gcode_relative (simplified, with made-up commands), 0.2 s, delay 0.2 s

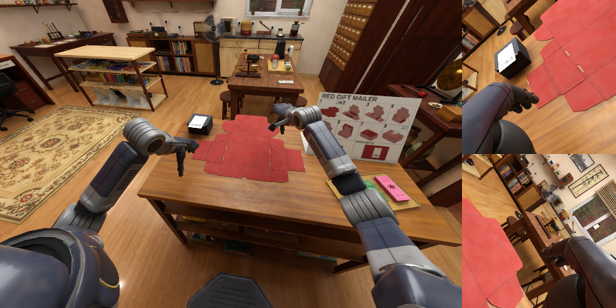R 764 -116 976, 47 -6 -88, 80 45 40, 96, tips 15 -12 123, 21 106 124, 4 106 125, -13 107 122, -28 104 102. L 477 235 957, 0 0 -100, -100 0 0, 96, tips 15 12 123, 21 -106 124, 4 -106 125, -13 -107 122, -28 -104 102. Base. Camera 115 12 1392, 69 10 -71, 14 -99 0

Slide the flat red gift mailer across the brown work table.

T1 G91 G1 X1.0 Y-26.9 Z-17.7 A3.3 B2.7 C-3.1 S96.0
